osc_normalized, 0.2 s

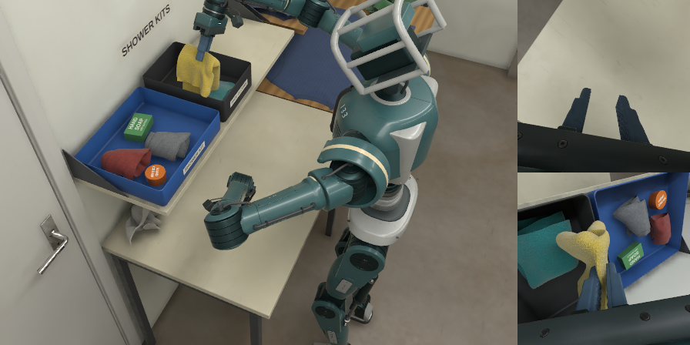R 572 -14 1306, 13 51 -85, 0 86 51, 9. L 373 240 899, 15 9 -99, 47 -88 -1, 36. Base. Camera -107 1062 2255, 28 -59 -76, -91 -41 -1

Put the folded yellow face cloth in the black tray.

[-0.002, -0.001, -0.042, 0.085, 0.024, 0.026, 0.87, 0.000, 0.000, 0.000, 0.000, 0.000, 0.000, 0.35, 0.000, 0.000, 0.000]
